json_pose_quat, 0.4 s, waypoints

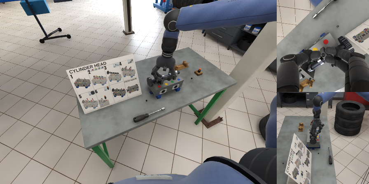R 689 -302 975, 0 0 -100, 48 88 0, 11, tips 0 -17 158, 15 15 160, -15 17 160. Base. Head -12 49. Camera 133 -23 1540, 64 -13 -76, -21 -98 0
{"arm": {"position": [0.689, -0.302, 0.975], "rotation": [0.002, -0.247, -0.969, -0.001], "gripper": 0.011, "thumb": [0.000, -0.017, 0.158], "index": [0.015, 0.015, 0.160], "middle": [-0.015, 0.017, 0.160]}, "base": [0.000, 0.000, 0.000], "head": [-0.209, 0.854]}

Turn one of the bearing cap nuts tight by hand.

{"arm": {"position": [0.690, -0.309, 0.975], "rotation": [0.000, 0.137, -0.991, -0.002], "thumb": [0.000, -0.017, 0.159], "index": [0.015, 0.016, 0.160]}}
